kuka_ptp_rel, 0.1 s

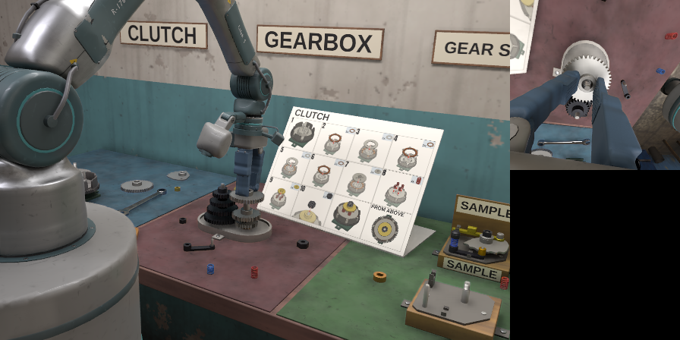R joints -11 43 100 -1 43 -92, 558 103 111, -11 -3 -99, -96 -24 12, 26. Torso joints 261. Base. Camera -215 -680 497, 69 66 -29, 70 -71 2

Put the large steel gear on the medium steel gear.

PTP_REL {A1 0.01, A2 0.71, A3 -0.09, A4 -0.01, A5 -0.62, A6 0.01}
GRIP(0.0)
